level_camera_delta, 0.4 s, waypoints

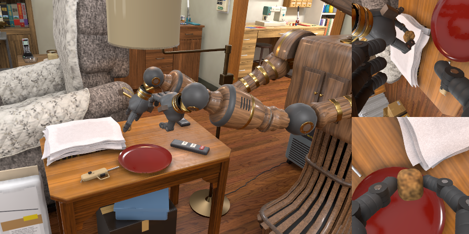R -171 534 1055, -44 90 1, 6 2 100, 25, tips 0 -23 145, 23 96 135, 0 20 146, -23 92 138. L -35 409 907, -43 56 71, 29 83 -48, 56, tips 0 38 145, 23 -36 147, 0 -36 147, -23 -36 147. Camera 663, 2 42 91, 100 -5 0

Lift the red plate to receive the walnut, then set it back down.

R500501500500500500485t500503499i500500500m500495499r500504497 L500503500500500500501t500500500i500500500m500500500r500500500
